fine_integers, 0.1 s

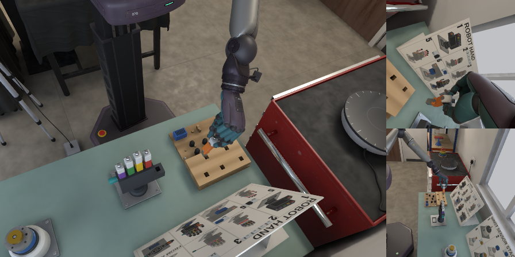R 587 -36 220, -7 -58 -82, 99 -13 1, 6, tips 15 33 124, 15 63 125, 7 44 63, -10 41 57, -22 41 52. Base. Camera 816 -347 839, -39 38 -84, 57 81 11
58683,-3602,22022,19956,17547,-6293,604,1516,3252,12390,1520,6303,12511,651,4408,6343,-1005,4137,5664,-2164,4146,5161,0,0,0

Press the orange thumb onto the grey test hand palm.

56131,-9182,21681,20006,17620,-6312,0,1644,4674,11938,1737,4851,12035,647,4403,6338,-1045,4267,5588,-2124,4144,5162,-3,5,1
